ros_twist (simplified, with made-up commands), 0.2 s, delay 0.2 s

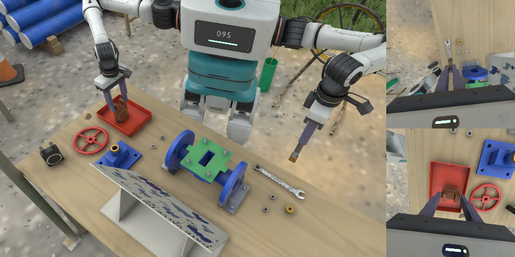R 263 -392 104, 0 0 -100, 93 -37 0, 64. L 419 308 303, 0 0 -100, 93 -36 0, 11. Base. Camera 991 87 962, -61 -13 -78, -24 97 3

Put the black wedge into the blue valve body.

right_twist: {linear: {x: 0.008, y: -0.003, z: 0.070}, angular: {x: 0.00, y: 0.00, z: 0.00}}
right_gripper: {position: 0.064}
left_twist: {linear: {x: 0.000, y: 0.000, z: 0.000}, angular: {x: 0.00, y: 0.00, z: 0.00}}
left_gripper: {position: 0.000}
cmd_vel: {linear: {x: 0.000, y: 0.000}, angular: {z: 0.00}}
